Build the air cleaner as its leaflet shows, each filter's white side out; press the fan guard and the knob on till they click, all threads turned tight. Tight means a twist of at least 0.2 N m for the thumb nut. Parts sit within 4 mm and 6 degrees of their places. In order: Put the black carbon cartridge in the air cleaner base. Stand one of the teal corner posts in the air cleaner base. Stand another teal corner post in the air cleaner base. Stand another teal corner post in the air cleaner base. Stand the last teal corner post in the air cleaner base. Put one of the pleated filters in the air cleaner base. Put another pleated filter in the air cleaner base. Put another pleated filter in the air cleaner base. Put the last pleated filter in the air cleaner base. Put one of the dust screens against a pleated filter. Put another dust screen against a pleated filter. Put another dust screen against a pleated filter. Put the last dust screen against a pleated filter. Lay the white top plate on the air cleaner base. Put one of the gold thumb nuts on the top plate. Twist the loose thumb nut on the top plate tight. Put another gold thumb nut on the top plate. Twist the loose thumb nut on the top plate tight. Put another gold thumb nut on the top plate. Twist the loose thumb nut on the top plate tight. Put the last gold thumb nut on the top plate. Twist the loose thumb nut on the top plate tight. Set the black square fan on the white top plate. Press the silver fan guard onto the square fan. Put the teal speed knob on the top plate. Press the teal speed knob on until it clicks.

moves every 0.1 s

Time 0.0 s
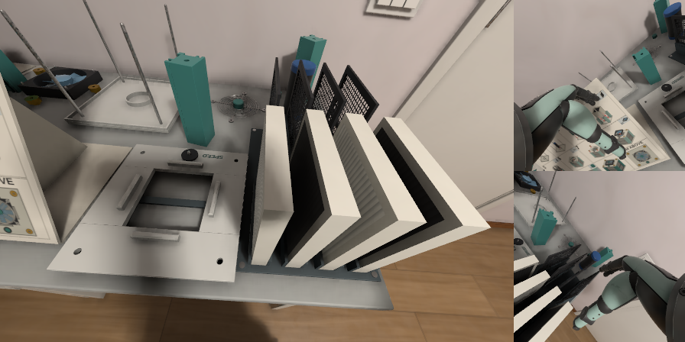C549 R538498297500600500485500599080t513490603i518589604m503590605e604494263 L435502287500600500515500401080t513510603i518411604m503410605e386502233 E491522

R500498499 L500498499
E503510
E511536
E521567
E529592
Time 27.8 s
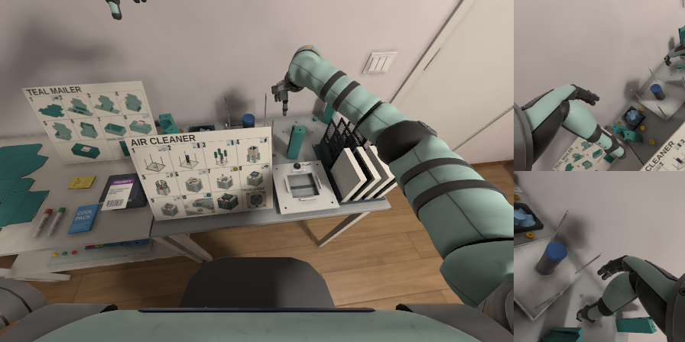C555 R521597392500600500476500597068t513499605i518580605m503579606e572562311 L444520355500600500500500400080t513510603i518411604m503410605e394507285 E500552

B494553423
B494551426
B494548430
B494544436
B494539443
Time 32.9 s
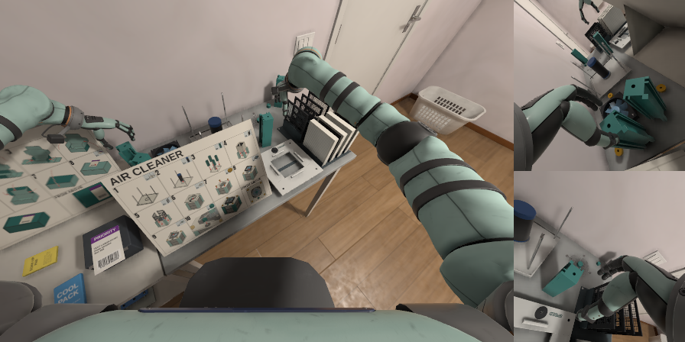C555 R521597392500600500476500597068t513499605i518580605m503579606e573562311 L385608357500600500423500436056t513495604i518427606m503426605e374553272 E500552

L500512499500501500500
L499517500
L499518500
L500517499
L501512498
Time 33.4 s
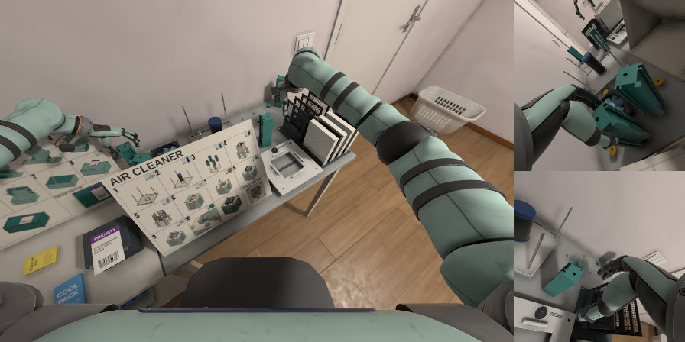C555 R521597392500600500476500597068t513499605i518580605m503579606e573562311 L384618357500600500422500437056t513495604i518427606m503426605e376558274 E500552

L501506498
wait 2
L501498499
hold
Lt500496500i500502500m500503500
Lt500494500i500504500m500505500
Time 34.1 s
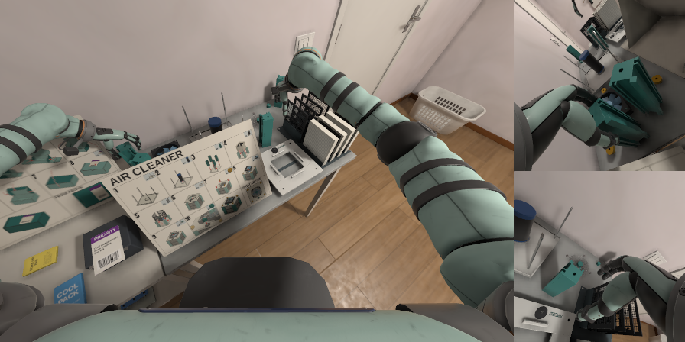C555 R521597392500600500476500597068t513499605i518580605m503579606e573562311 L384620357500600500422500437056t513495604i518427606m503426605e376559274 E500552

Lt500494500m500505500
Lt500495500i500504500m500505500
Lt500496500i500504500m500505500
Lt500496500i500504500m500505500
Lt500496500i500505500m500505500
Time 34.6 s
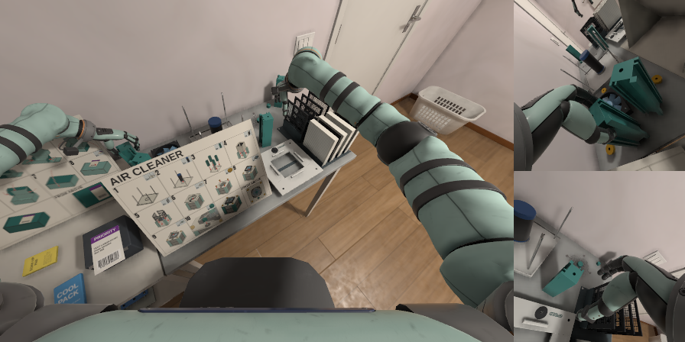C555 R521597392500600500476500597068t513499605i518580605m503579606e573562311 L384620357500600500422500437041t513487604i518433606m504434605e376559274 E500552

Lt500496500i500505500m500505500
Lt500500501i500506500m500501500
Lt500501500i500506500
Lt501489498i500506499m500504499
Lt502476494i500512497m500508498
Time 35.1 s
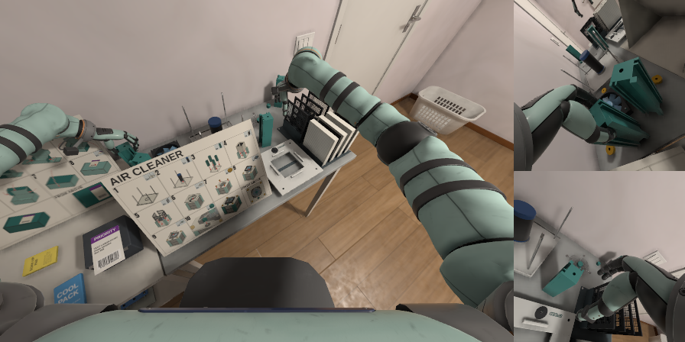C555 R521597392500600500476500597068t513499605i518580605m503579606e573562311 L384620357500600500422500437035t513486605i518439606m504438605e376559274 E500552

Lt503468490i499518494m500510497
Lt502471491
Lt503470490i499520494m500512497
hold
hold
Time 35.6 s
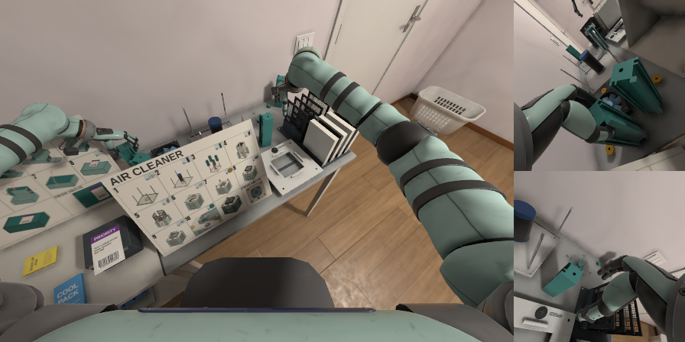C555 R521597392500600500476500597068t513499605i518580605m503579606e573562311 L384620357500600500422500437032t513484604i517439605m503439605e376559274 E500552

Lt504470490
Li500516496
Lt503470490
Lt502470490
Lt500470490
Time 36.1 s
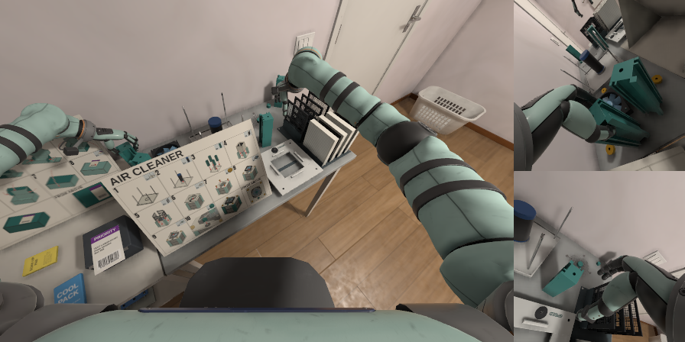C555 R521597392500600500476500597068t513499605i518580605m503579606e573562311 L384620357500600500422500437032t514483604i517439606m503439606e376559274 E500552

Lm501511496
hold
hold
hold
L502492499
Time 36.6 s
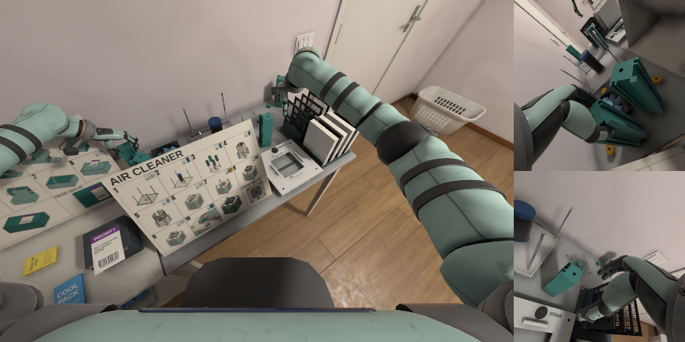C555 R521597392500600500476500597068t513499605i518580605m503579606e573562311 L384620357500600500422500437032t513483604i517439606m503438605e376559274 E500552

L501485499500499500500
L500477500500497500500
L500472500500494500500
L499473501500490500500
L498476503500486500500
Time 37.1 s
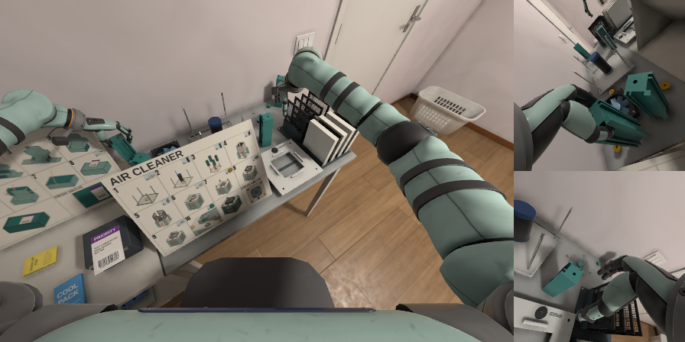C555 R521597392500600500476500597068t513499605i518580605m503579606e573562311 L384610358500600500427500432032t512483604i518439606m504438605e374553272 E500552

L497480505500483500500e497484496
L497483505500482500500
L497483505500482499500
L497483505501481500500
L497484504501481500500
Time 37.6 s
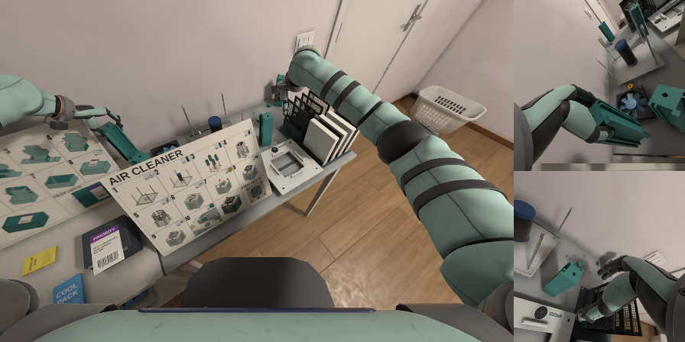C555 R521597392500600500476500597068t513499605i518580605m503579606e573562311 L381600361501600499453500412032t512483604i518439606m504438605e372544269 E500552

L497483504500482500500
L497483505500482500500
L497483505500481500500
L497483505500481500500
L497483505500481501500
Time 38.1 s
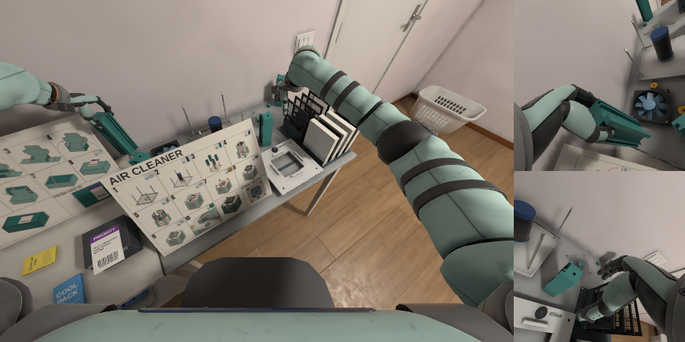C555 R521597392500600500476500597068t513499605i518580605m503579606e573562311 L379592364501600500487500401032t512483604i518439606m504438606e372538268 E500552

L497484505500482501500
L497484505501482500500
L497483505501481500500
L497483504500481500500
L497484505500481500500
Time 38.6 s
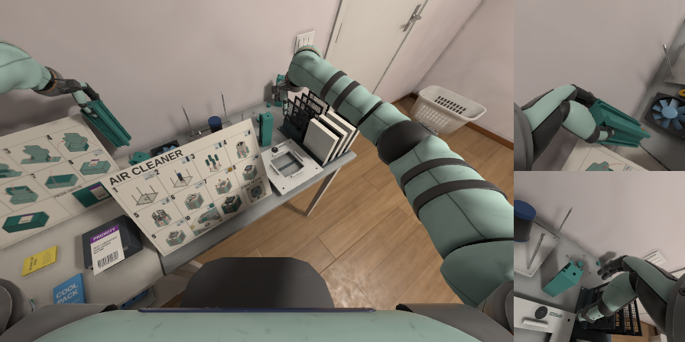C555 R521597392500600500476500597068t513499605i518580605m503579606e573562311 L376583368501600500527500404032t512483604i518439606m504438606e374535271 E500552

L497484505500482500500
L498484504500483501500
L499486503500485501500
L499490502500490500500
L500493501500494500500
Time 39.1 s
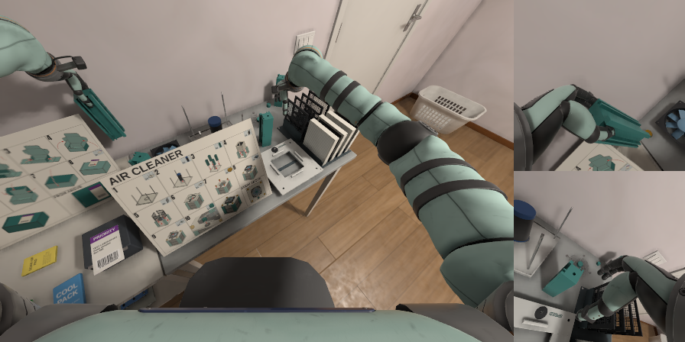C555 R521597392500600500476500597068t513499605i518580605m503579606e573562311 L374577370501600500552500415032t512483604i518439606m504438606e377533276 E500552

hold
L501497499
hold
hold
R501498498 L501497498
R501492498e495498499 L501492498e501498502
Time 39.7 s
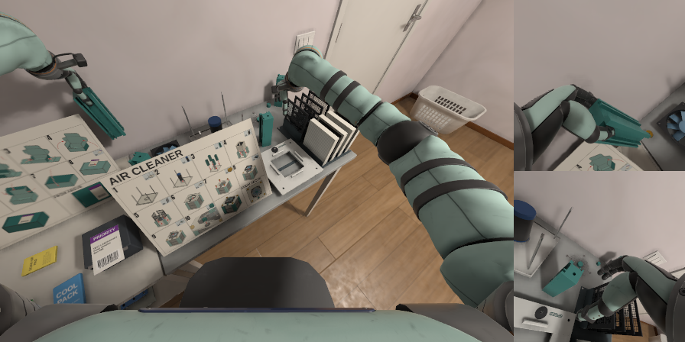C555 R521597392500600500476500597068t513499605i518580605m503579606e573562311 L374576371501600500555500416032t512483604i518439606m504438606e377533276 E500552

R501484498e492492497 L501484498e502495502
R501477498501500500500e490485496 L501476498e502491502
R501473498e490481496 L501472497501500501500e503489503
R501474498e490481497 L502474498e503489503
R502480498e490483497 L502480499e504490504
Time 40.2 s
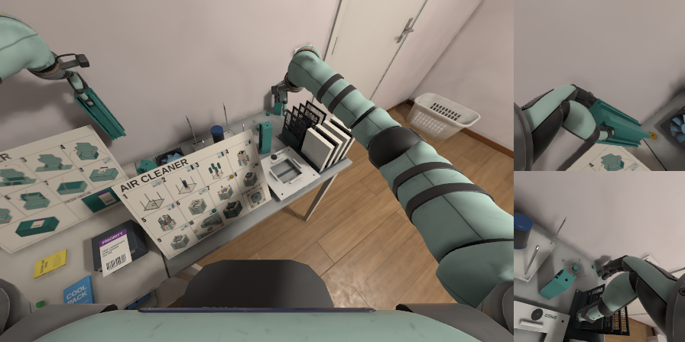C553 R521594395500600501476499597068t513499605i518580605m503579606e570564313 L374574374500600501555501416032t512483604i518439606m504438605e378537279 E500552

R501481499e490483496 L502480500e504489504
R501480500500500500500e489482497 L501479500e504489504
R501484498e490485496 L501484499e504492504
R501491498e491490496 L501491498500499500500e503497504
R501497498500500500500e493496498 Le503501504
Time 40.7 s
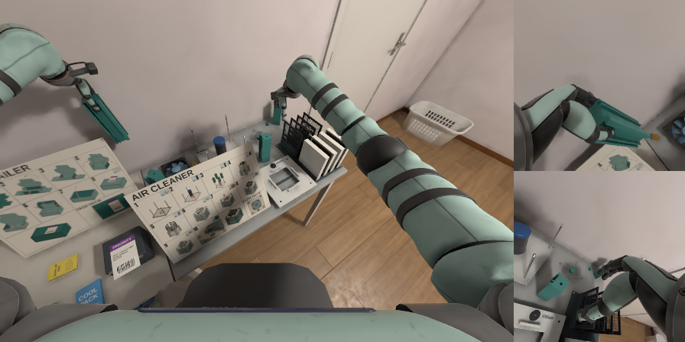C552 R521598398500600500476500597068t513499605i518580605m503579606e565568313 L374578377500600501555500417032t512483604i518439606m504438606e379543283 E500552

Re496501500 L502499499500500500500
hold
hold
L501496498
B502497499
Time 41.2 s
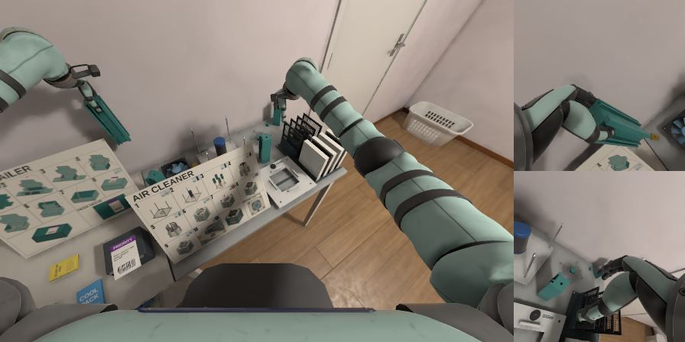C552 R521598398500600500476500597068t513499605i518580605m503579606e565569312 L374578377500600500555500417032t512483604i518439606m504438606e379544283 E500552

B507489499
B514478499
B521468499
B527459498
B531453498
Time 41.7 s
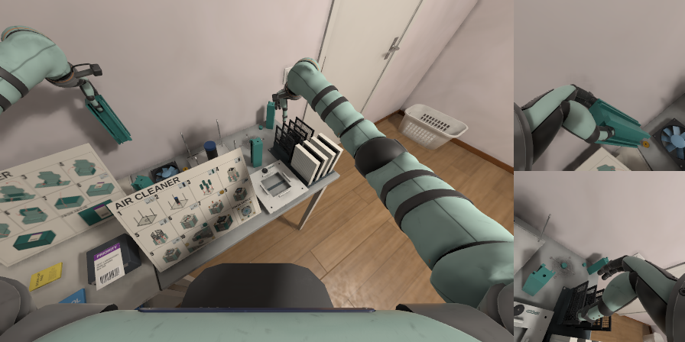C552 R523598399500600500476500597068t513499605i518580605m503579606e570569316 L376578378501600501555500417032t512483604i518439606m504438606e385544287 E500552

B534449498
B534448498
B532450498
B529455498
B525462498
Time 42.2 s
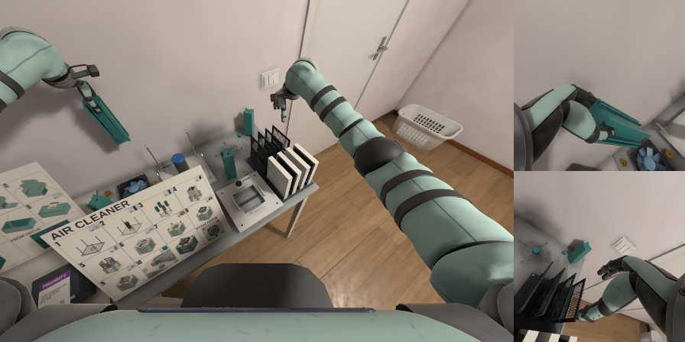C552 R521599397499600500476500597068t513499605i518580605m503579606e564569312 L374578376500600500555500417032t512483604i518439606m504438606e378544282 E500552

B520470499
B513480499
B506491500
hold
hold
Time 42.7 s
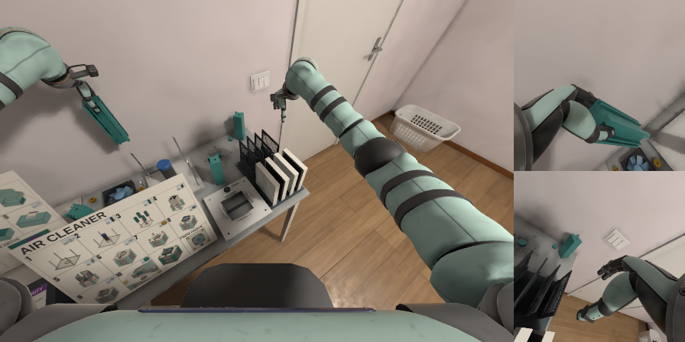C552 R521598397499600500476500597068t513499605i518580605m503579606e563569311 L373578376500600500555500417032t512483604i518439606m504438606e377544281 E500552

hold
hold
hold
hold
hold
